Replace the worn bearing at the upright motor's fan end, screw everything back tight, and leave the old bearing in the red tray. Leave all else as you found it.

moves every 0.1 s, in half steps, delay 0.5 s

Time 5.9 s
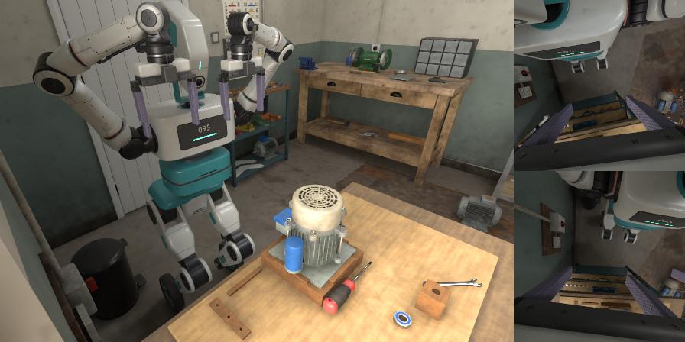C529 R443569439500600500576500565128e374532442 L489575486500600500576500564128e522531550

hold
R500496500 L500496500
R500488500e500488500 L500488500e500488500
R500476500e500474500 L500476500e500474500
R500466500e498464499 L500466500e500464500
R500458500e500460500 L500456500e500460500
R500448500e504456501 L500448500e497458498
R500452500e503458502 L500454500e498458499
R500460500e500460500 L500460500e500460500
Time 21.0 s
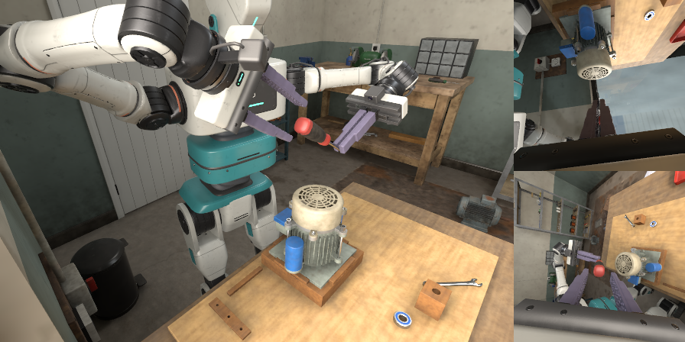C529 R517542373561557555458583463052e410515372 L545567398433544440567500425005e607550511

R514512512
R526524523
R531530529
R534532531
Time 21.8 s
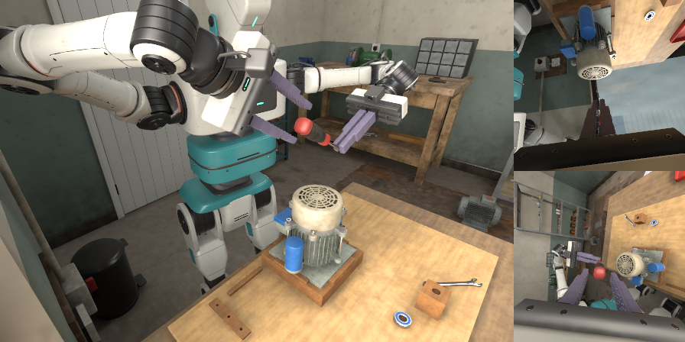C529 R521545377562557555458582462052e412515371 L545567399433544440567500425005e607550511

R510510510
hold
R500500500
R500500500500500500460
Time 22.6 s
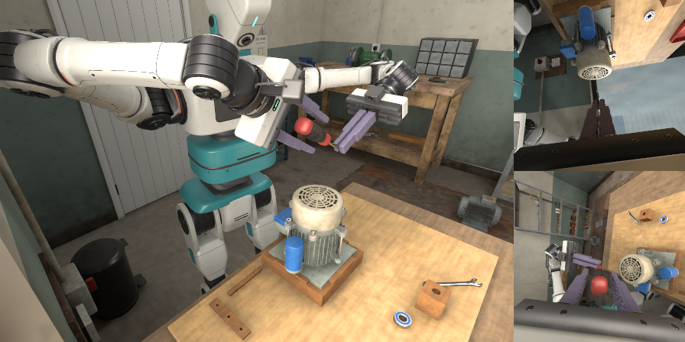C529 R529553385562556555458583463052e415516370 L545567399433544440567500425005e607550511

R500500500500500500465
hold
hold
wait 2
L500500500500500500525
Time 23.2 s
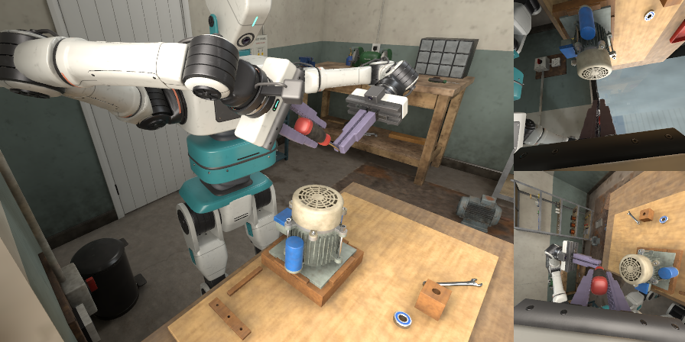C529 R529553384562556555458583463029e415516370 L545567399433544440567500425005e607550511

hold
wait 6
L510492510
L528480527
L546472542502500501500e493494544
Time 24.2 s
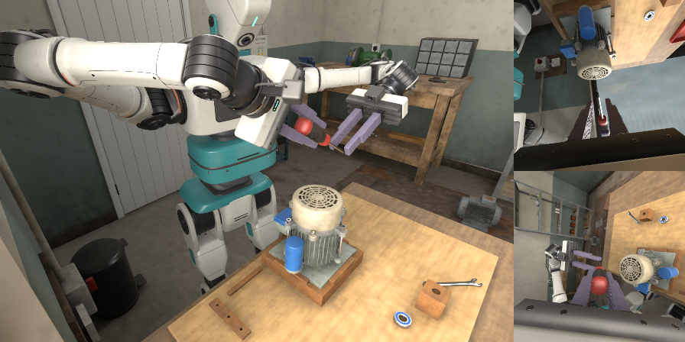C529 R529553385562556555458583463029e416516370 L545567399433544440567500425030e607550511

L558474553509496501500e490486549
Re502494504 L560488554527488500500e491484538
L558512553550478498500
R498490499501504508500 L553530550564468499500
R497476500507512522500 L549540544568460497500
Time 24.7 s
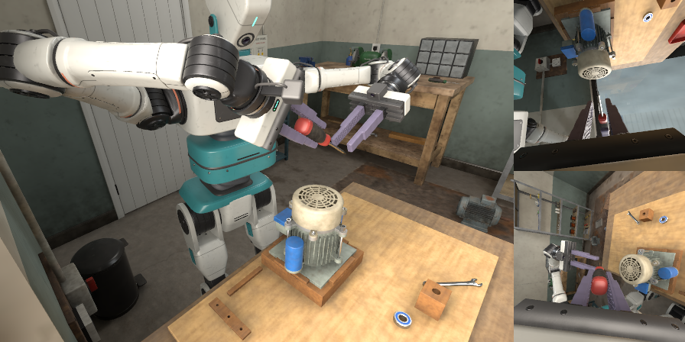C529 R529553384562556555458583463029e416516370 L549565403433544440567501426030e606549517

R496474512510526539500 L547542545566456493500
R494486530511540554500e520440538 L547540545561454489500
R489498544511550561500e521444539 L547538545558450487500
R487504550511556561500e526450540 L548538543555446485500
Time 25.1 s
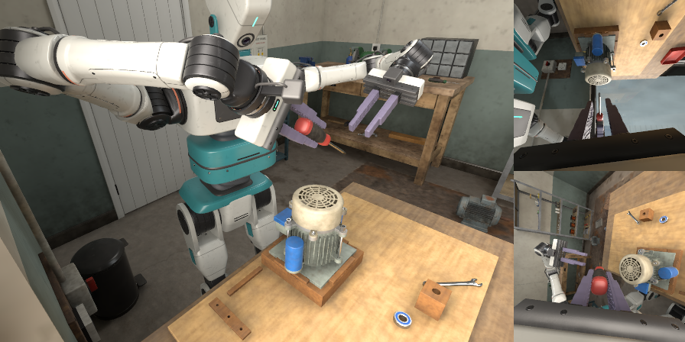C529 R529553385562557555457582463029e416514371 L562564414440559446575519437030e605545523

R486508551507560559500e530456541 L548538543550444481500
R486506551505562555500e536458542 L547534545545442478500
R487510547502564553500e540462540 L547532545542442475500
R488520535497568549500e547468538 L545530544537442472500
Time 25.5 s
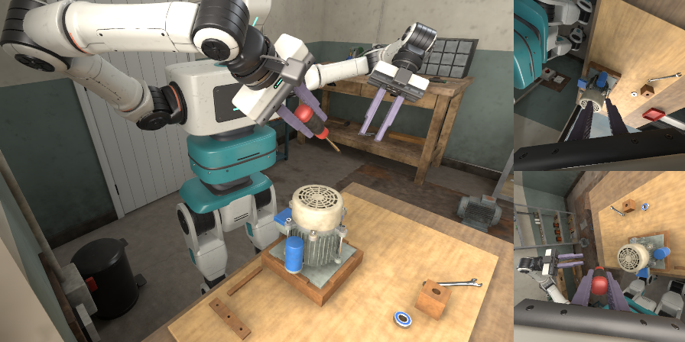C529 R528549389552572546426565483029e421502379 L573573424460584464592535481030e605540519

R489534519493570544500e552476534 L534522531526456477500
R491548506490572542500e556478539 L514510515512480489500
R492554497486572537500e561474552
R493554493483568532500 L500500500
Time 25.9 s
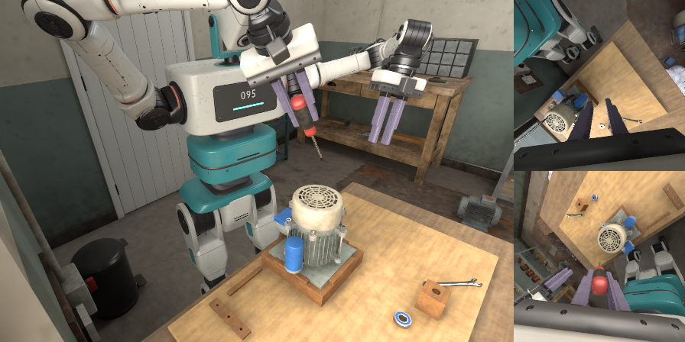C529 R525550400534589529407527525029e429492388 L584581434485598486593518533030e605535514

R495538494485550521500
R497516498491524509500
hold
hold
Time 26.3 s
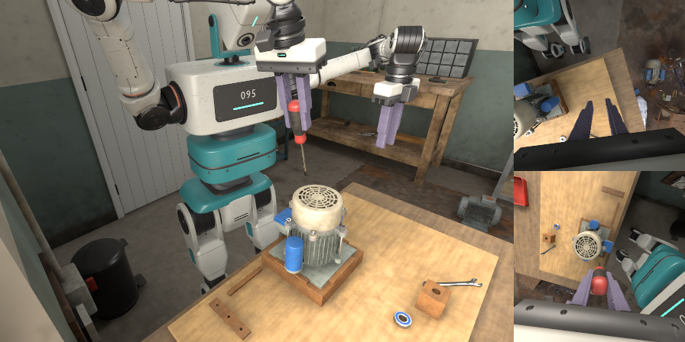C529 R523559404512599511429501571029e441487398 L589585440500600501582499557030e604533512

hold
hold
R500506500
R499514502 L500500500
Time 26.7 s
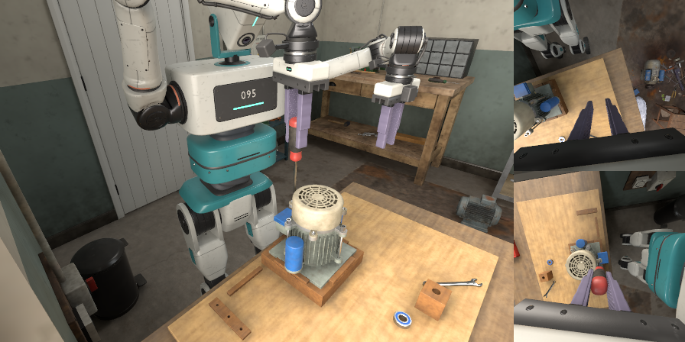C529 R522566403500600499453501588029e447484404 L589585440500600500582500557030e604533512

R497516500
R500512500
R500512500
R500512500
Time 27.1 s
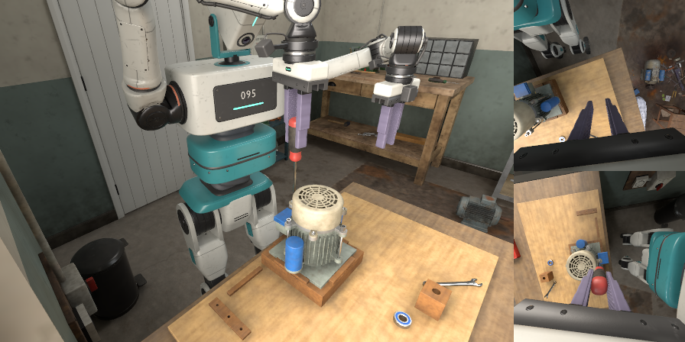C529 R522566403500600500453500588029e447484404 L589585440500600500582500557030e604533512

R500506500
R501504498500494500500
R501504498500458500500
R501504498500418500500
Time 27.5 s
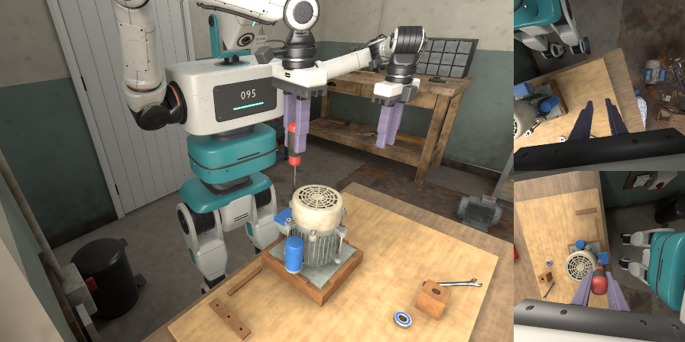C529 R521569403500600500453500588029e448485404 L589585440500600500582500557030e604533512

R501504498500400500500
R500502500500398500500
R500502500500398500500
R500502500500398500500
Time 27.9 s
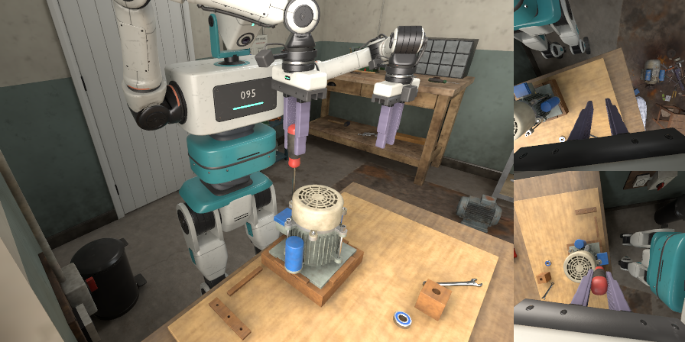C529 R521570403500600500448500585029e448486401 L589585440500600500582500557030e604533512

R500502500502398501500e504528466
R501502498502398501500
R500502500500398500500
R498502499500398500500
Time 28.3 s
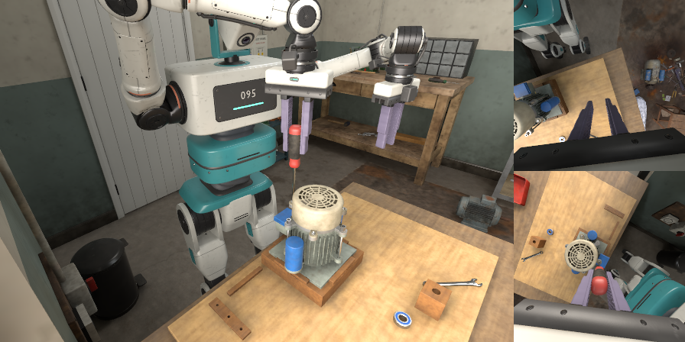C529 R522570403500600500404500527029e448492392 L589585440500600500582500557030e604533512

R498502499500398500500
R498504499499406502500
R498504499499442502500
hold
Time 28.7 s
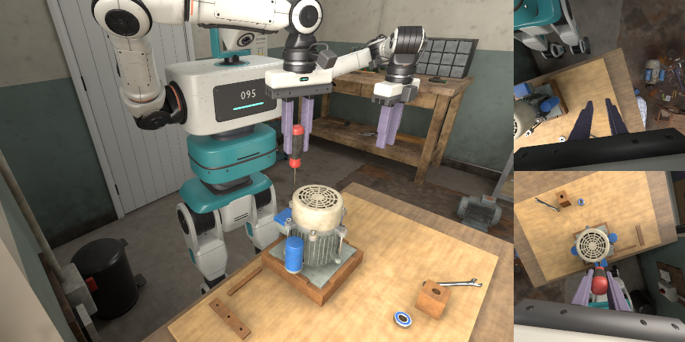C529 R522570403500600500413500452029e449498384 L589585440500600500582500557030e604533512

hold
hold
R502504501499454502500e508506499
R503504502499406502500
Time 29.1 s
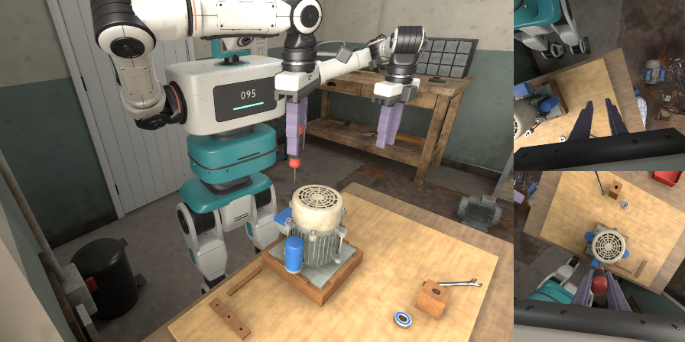C529 R522570403501600500466500406029e450504379 L589585440500600500582500557030e604533512

R500504503499390502500
R499504502500388500500
R499504502500388500500e508530481
R500504500500388500500
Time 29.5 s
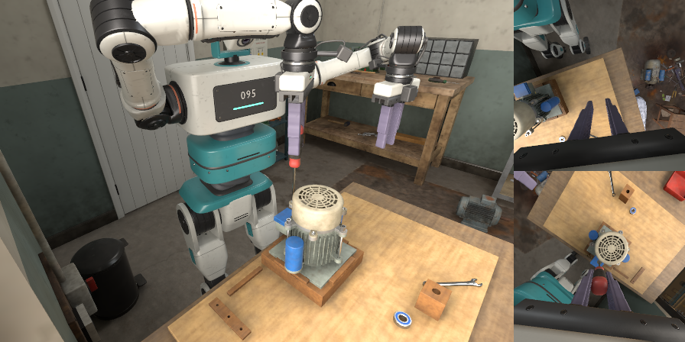C529 R522570403501600500474501403029e450505378 L589585440500600500582500557030e604533512

R500504500500388500500
R498504499500388500500
R498504499500388500500e508526489
R498504499500388500500
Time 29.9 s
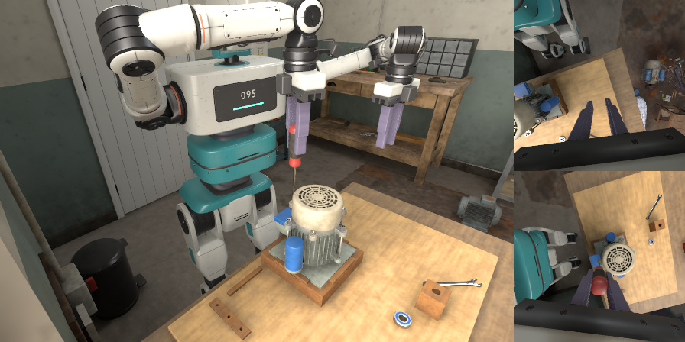C529 R522570404500600500554500416029e453512374 L589585440500600500582500557030e604533512

R498504499500388500500e502508497
R498504499500388500500e500502500
R498504499500388500500e497498500
R501504498500396500500
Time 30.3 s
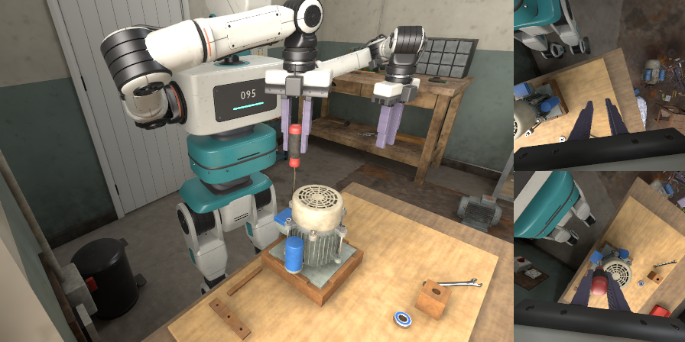C529 R522570404500600500599500486029e455518371 L589585440500600500582500557030e604533512

R501504498500436500500e504506498
hold
hold
hold
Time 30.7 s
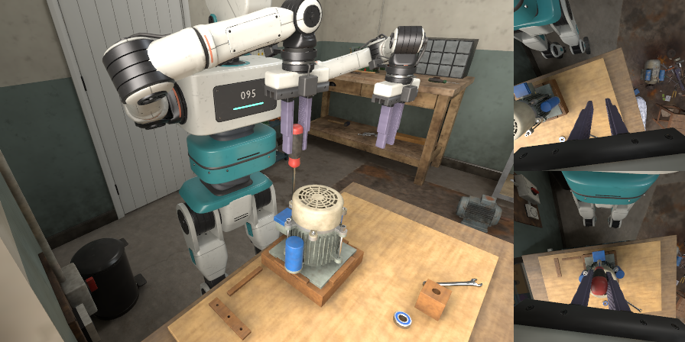C529 R521570403500600500575500566029e455520371 L589585440500600500582500557030e604533512

R502496501
R502492501500508500500
R502492501500544500500
R499496502500584500500
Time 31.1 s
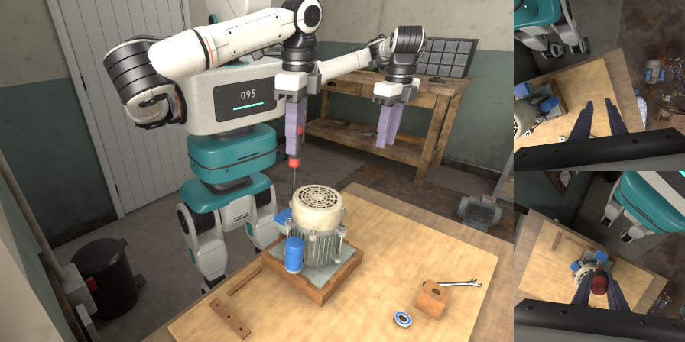C529 R521570403500600500544500590029e456520370 L589585440500600500582500557030e604533512

R500498503500600500500e489470512
R502498501500602500500
R502498501500602500500
R502500501500604500500e490472515
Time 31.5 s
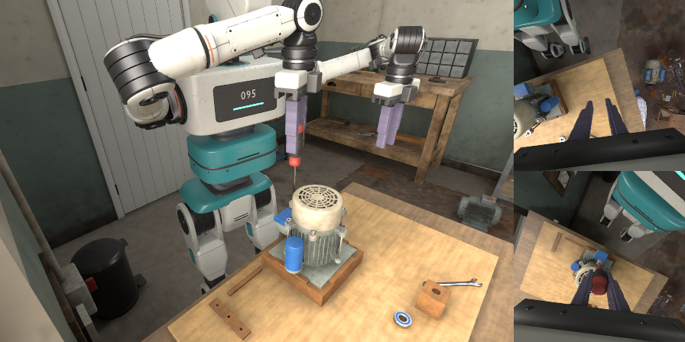C529 R521569403500600500557500582029e456519371 L589585440500600500582500557030e604533512

R502500501500604500500
R502498501500602500500
R503498500500602500500e489470519
R503500500498604499500
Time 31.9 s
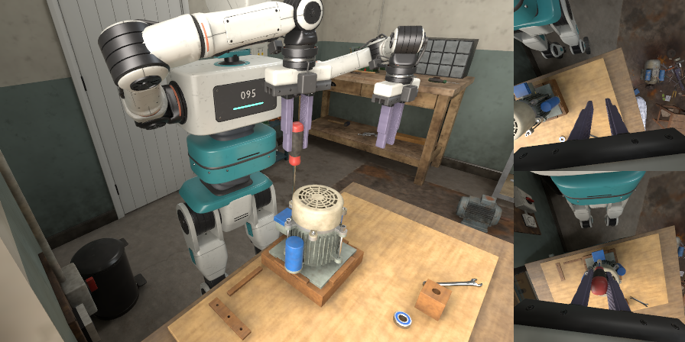C529 R522569404500600500598500519029e454513374 L589585440500600500582500557030e604533512

R501500498498604499500
R501500498501602498500e488470524
R501498498501602498500
R500498500500604500500
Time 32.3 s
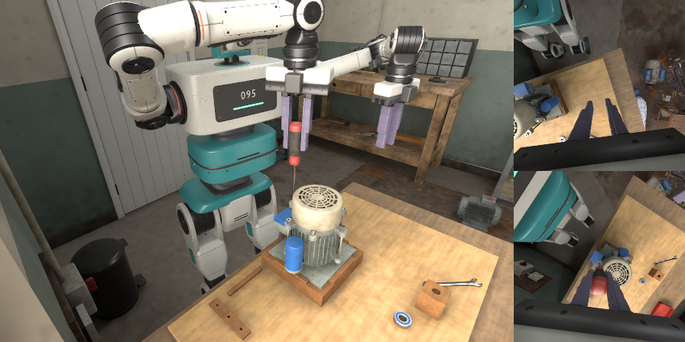C529 R522569404499600500582501443029e452507378 L589585440500600500582500557030e604533512

R500498500500604500500
R501500498500602500500e494468533
R500500497500602500500
R498498499500604500500
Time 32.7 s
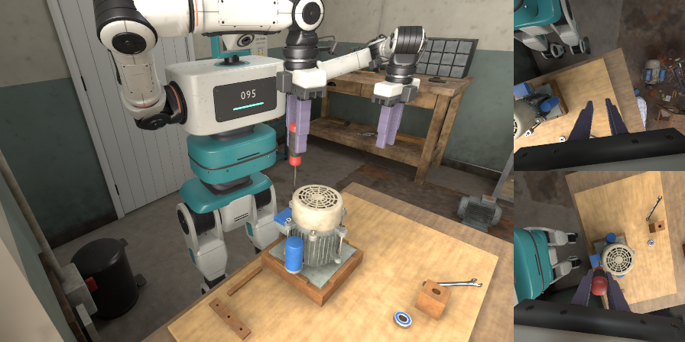C529 R522569403500600500517500402029e450500383 L589585440500600500582500557030e604533512

R498498499500604500500
R498500499500602500500e501472544
R498500499499602502500e500480532
R498498499499602502500e499492512
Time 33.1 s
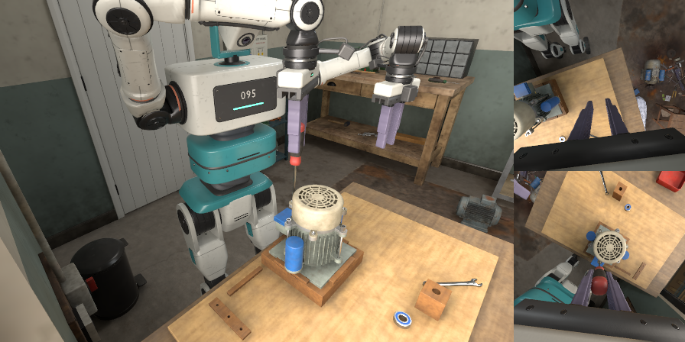C529 R522569403500600500442500419029e448494390 L589585440500600500582500557030e604533512

R498500499500604500500e498500499
R498502499500596500500e499500502
R500506500500558500500
R500510503500520500500
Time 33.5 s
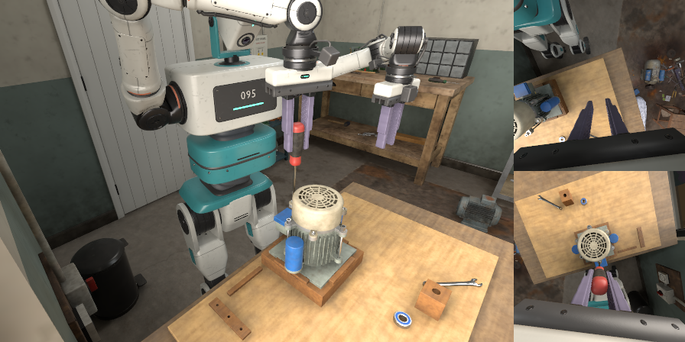C529 R522569403500600500401500484029e448488397 L589585440500600500582500557030e604533512

R499508502
R500504500500492500500
R501502498500456500500
R501502498500416500500
